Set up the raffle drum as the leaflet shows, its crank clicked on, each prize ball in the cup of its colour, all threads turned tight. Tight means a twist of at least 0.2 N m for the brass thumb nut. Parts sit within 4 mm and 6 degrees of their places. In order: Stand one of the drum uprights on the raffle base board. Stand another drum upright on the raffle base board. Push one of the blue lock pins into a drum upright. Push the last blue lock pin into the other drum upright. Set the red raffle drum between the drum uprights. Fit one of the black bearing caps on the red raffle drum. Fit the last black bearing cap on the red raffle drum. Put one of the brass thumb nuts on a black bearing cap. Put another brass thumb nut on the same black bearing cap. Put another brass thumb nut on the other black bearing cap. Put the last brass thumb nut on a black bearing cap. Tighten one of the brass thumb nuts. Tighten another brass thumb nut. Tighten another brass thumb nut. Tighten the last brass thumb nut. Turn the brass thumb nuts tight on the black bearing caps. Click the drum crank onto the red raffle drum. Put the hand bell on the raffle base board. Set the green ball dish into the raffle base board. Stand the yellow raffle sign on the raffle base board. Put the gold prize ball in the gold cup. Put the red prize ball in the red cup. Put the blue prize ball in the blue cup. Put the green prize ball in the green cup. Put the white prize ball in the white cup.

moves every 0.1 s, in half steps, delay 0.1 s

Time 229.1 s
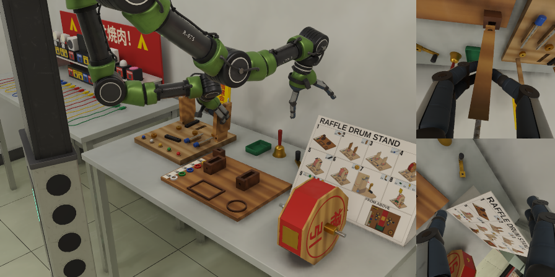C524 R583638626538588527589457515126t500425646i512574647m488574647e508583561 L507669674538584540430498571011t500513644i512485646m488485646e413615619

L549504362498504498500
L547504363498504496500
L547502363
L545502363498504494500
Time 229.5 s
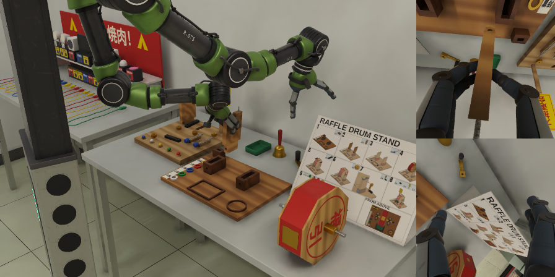C524 R583638626538588527589457515126t500425646i512574647m488574647e508583561 L515670652540583539431499572010t500513644i512485646m488485646e418615617

L541502367498504494500
L538502375498504494500
L533504390498504494500
L528508408498504494500
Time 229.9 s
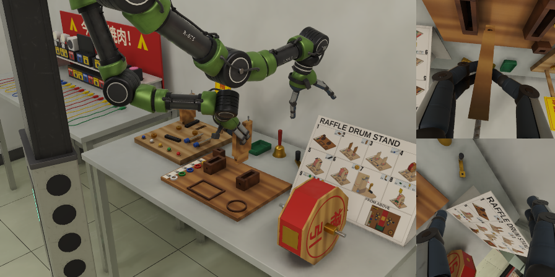C524 R583638626538588527589457515126t500425646i512574647m488574647e508583561 L523671630543582537432502574010t500513644i512485646m488485646e425613613

L518516437
L510522463
L503520484
hold
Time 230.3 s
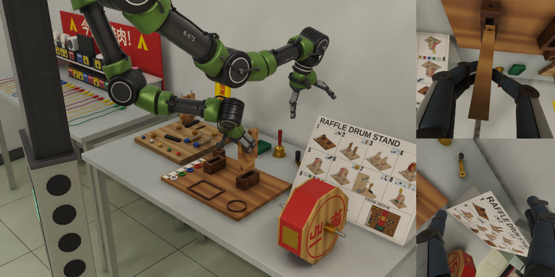C524 R583638626538588527589457515126t500425646i512574647m488574647e508583561 L526674620545581536433504574010t500513644i512485646m488485646e430611609

Lt500463475i500536478m500536478
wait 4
L496498500
hold
L496498502
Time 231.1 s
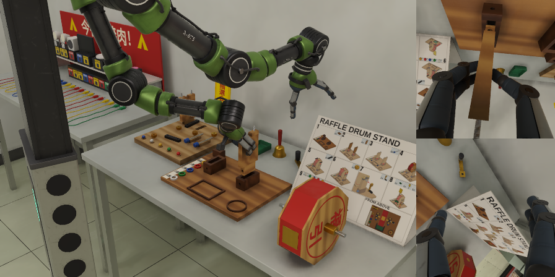C524 R583638626538588527589457515126t500425646i512574647m488574647e508583561 L526675620545582536434504575010t500513644i512485646m488485646e431611609

hold
L496498500
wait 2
L498500500498500498500
L498502500
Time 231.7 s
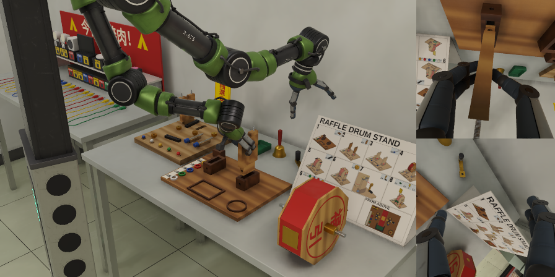C524 R583638626538588527589457515126t500425646i512574647m488574647e508583561 L526675620545582536434504575010t500513644i512485646m488485646e430611609

L496506500
L496508500498500498500
L496510500
L496510500
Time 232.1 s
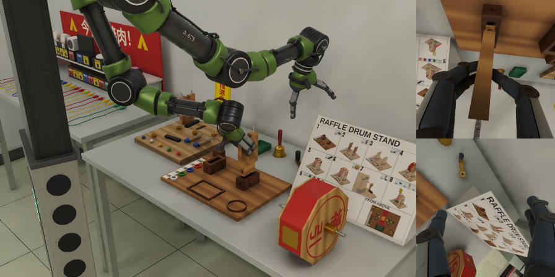C524 R583638626538588527589457515126t500425646i512574647m488574647e508583561 L526676620546582535434505575010t500513644i512485646m488485646e430611609

L498512500
L498512498
L498514498
L498512498
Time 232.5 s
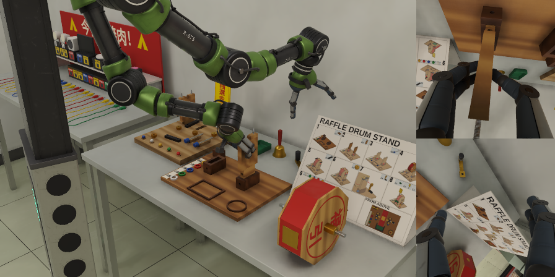C524 R583638626538588527589457515126t500425646i512574647m488574647e508583561 L526678620546582534434506575010t500513644i512485646m488485646e430611609

L498512500
L498512500t500464476i500536477m500537477
L496514500
L498514498
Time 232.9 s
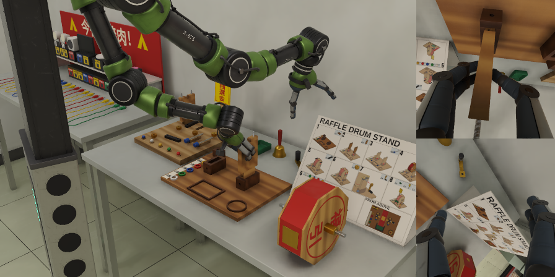C524 R583638626538588527589457515126t500425646i512574647m488574647e508583561 L526681620546582535434506575011t500513644i512485646m488486646e431611609

L496514498
L498512498
L498512500
L498512500
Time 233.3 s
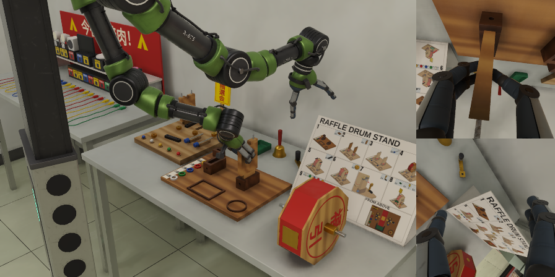C524 R583638626538588527589457515126t500425646i512574647m488574647e508583561 L526683620546582535434506574011t500513644i512486646m488486646e432611609

L496514500
L498514500
L498514500
L498510498
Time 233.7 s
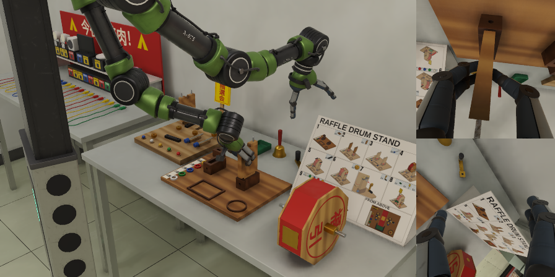C524 R583638626538588527589457515126t500425646i512574647m488574647e508583561 L526686620546582535434506575011t500513644i512486646m488486646e433611608

hold
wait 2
Lt500471484i500529484m500529484
L496502500500502500500t500490496i500511496m500511496
Lt500501500i500499500m500499500
